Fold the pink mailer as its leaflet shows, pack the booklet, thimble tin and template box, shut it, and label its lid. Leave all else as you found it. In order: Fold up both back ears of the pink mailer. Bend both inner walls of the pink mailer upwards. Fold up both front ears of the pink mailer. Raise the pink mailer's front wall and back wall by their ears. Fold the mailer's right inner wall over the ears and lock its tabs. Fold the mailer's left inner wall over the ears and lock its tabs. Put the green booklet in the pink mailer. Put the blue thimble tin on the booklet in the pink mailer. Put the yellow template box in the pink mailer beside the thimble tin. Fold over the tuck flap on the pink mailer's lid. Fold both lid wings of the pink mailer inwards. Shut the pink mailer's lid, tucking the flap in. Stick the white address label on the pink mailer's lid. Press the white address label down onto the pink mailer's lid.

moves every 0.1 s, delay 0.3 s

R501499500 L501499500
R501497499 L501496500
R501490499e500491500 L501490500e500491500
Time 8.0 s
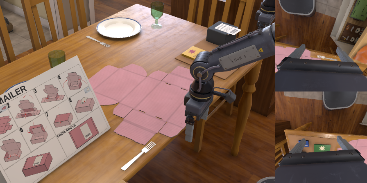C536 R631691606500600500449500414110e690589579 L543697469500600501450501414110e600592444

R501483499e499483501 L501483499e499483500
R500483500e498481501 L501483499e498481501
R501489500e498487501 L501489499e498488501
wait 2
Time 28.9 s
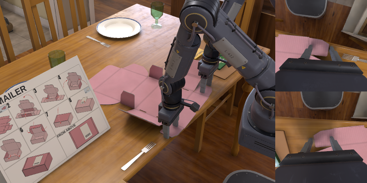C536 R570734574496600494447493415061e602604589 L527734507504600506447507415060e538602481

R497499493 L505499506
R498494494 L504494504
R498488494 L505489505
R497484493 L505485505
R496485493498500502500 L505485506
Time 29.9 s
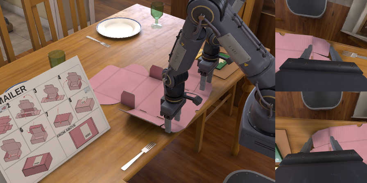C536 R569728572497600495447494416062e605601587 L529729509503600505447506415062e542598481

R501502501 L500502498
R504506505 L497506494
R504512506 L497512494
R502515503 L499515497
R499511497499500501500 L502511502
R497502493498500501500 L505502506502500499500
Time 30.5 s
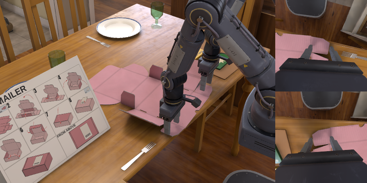C536 R570731574496600494447493415060e604602589 L528731507504600506447507416060e540600480

R497490492493500504500 L506490508507500496500
R497480493488500508500 L506481507512500492500
R493473488484500511500 L508474511516500490500
R490472484482500512500 L511472516518501489500
R486475478484500511500 L515475522517501490500
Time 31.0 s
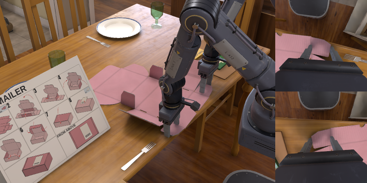C536 R569730572491599485448483417062e608603596 L528731509509599514448517416062e538601471

R485480477487500508500 L515480523513500492500
R486484477490500507500 L515485522510500494500
R488490480492500505500 L515490520508500495500
R489496481493500504500 L514496519507500496500
R489501481494500504500 L513501518506500496500
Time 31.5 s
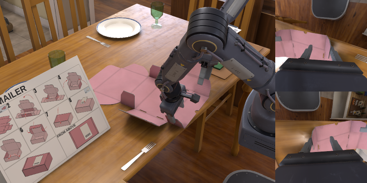C536 R562719563476589462452455424061e621607610 L535719519523590537452544424060e539603453

R491506483493500505500 L511506516507500495500
R492509485492500505500 L510509515508500495500
R492510487493500505500 L510510513508500496500
R493510487494500504500 L509510512506500496500
R495511490495500503500 L507511509505500497500
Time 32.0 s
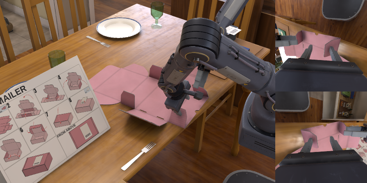C536 R557720553470582451456443431060e617615615 L541720528531582548456557430060e533611451

R497511493497500502500 L505511506503500498500
R499509497 L503509503
R500506498 L502506501
R501503499 L501503501
hold
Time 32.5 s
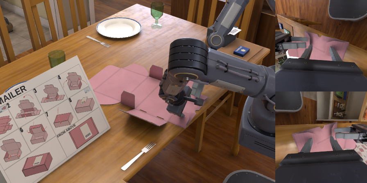C536 R554726549466577446459436435060e614625619 L543726532534577554459564435060e527621450

hold
R501501500499500500500
hold
hold
L501501500
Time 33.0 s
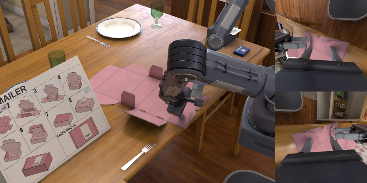C536 R554726549466577446459436435060e614626619 L543726532534577554459564435059e527621450

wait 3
L500500500
R503497502503502501500 L495491497498500502500e506489501
R505493505507503501500 L487479494494500504500e515472505
R507489507510505502500 L480468492491500506500
R507487509513506502500 L473465493489500507500
R508489510515506502500 L465471499488500508500
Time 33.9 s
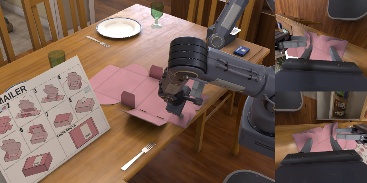C536 R555725550464579450458438433060e613621616 L540722531532580551458560432060e530616451

R508493510516505502500 L459481505488500508500
R507496511517505502500 L453488510487500508500
R507497512518505502500 L450491513487500508500
R507500512519505502500 L451495515486500508500
R506504513520506503494 L451498516486500507494
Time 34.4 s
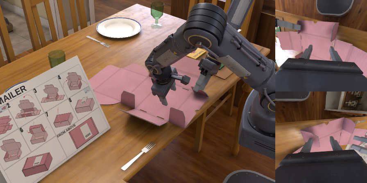C536 R558721555457587476453456423060e609598588 L521709531520593532451538422060e538602463

R504513516521505506500e476510410 L455504517485501503500
R502519518522504508491e471529410 L458509518484501500491
R501519517521503508500e474538420 L465512518486501498500
R501515514517503507500e481538440 L475510514489501498500
R502511509512502505500 L484507509493501499500
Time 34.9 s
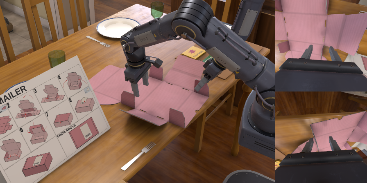C536 R560725563449585512449481416051e599598545 L495710540514599506448512416051e531612486

R502507505507501503500 L490504506496501500500
R501503502 L496501503498500500500
R501501501
hold
L501500500
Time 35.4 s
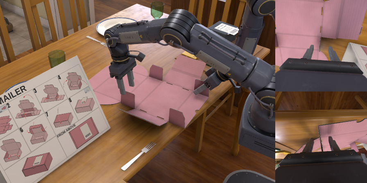C536 R560730567443577529447493415051e594611525 L486713545517598494447503415051e528624498

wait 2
R501500501 L502513500501500500500
L502527501502500499500
R501500502 L502534501503500498500
R501500501500500501460 L502531501503500498460
R502500501501500501460 L502520500502500499460
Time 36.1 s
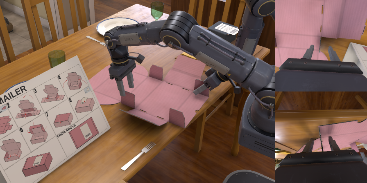C536 R560730568443577529447493415051e593611526 L486719545517598495447505415051e526627498

R502500500500500500460 L501507500501500500460
R501499500500500500500 L501499500500500501460
R501500500500500500460 L501498501500500500469
R501500500500500500470
hold
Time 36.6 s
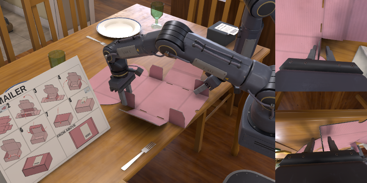C536 R560731568442576529447493415030e593612526 L487728545519598498447508415017e524632498

hold
hold
hold
R501499501500500499500 L501499499501500501500
R501499501498500495500 L502499498504500503500
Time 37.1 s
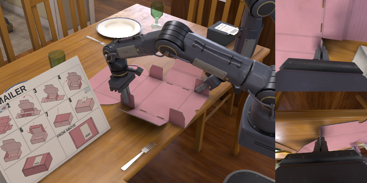C536 R560731568442576529447493415002e593612526 L487728545520598498447509415002e524633498

R500498501496500490500 L503498498508501506500e500485480
R499498501492500486500 L503497497512501509500
R498498502490500483500 L504497496515502512500
R498499502487501480500 L505498496517502514500
R497499503487501478500 L506498496517503515500
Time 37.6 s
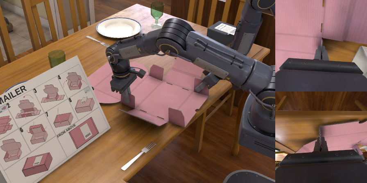C536 R560730568453585524447495415002e595605535 L487727544512599509446514417002e524626491

R497499503486500477500 L507499496516503515500
R496500504486500478500 L508499496515503516500
R496500504486501478500 L509500496514503517500
R496501503486501479500 L510501496512502518500
R496501502486501478500 L510502497511502518500
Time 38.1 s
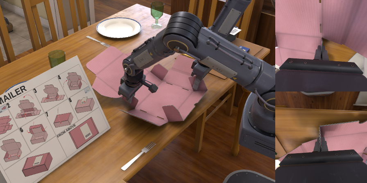C536 R557729570490599502446496416002e597600564 L489725542485591538439522424002e528615475

R496501502487501479500 L511503497510502517500
R497502502487501480500 L510503497510502516500
R497502502488501482533 L510504497509502515540
R498502500493501489500 L507504499504501508540
R500501499498500496500 L504504500500501502540
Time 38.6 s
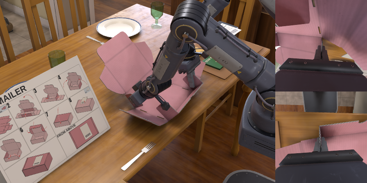C536 R555729572528593478444497417002e589614579 L492724540457571556432516428002e532609482

L503504501499502500540
L501502501499501500535
hold
hold
hold
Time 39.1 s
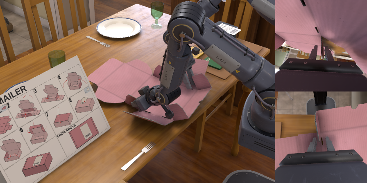C536 R554729572538588472443498418035e586621581 L494725539452565560430514430039e531612484

R501500499501500502500 L501499500499501499500
R502500499505501508500 L500500501495501493500
R502500499510501515500 L498500502489501488500
R503499499515501523500 L496501502476500486500
R504499498519501529503 L495501502465499486497
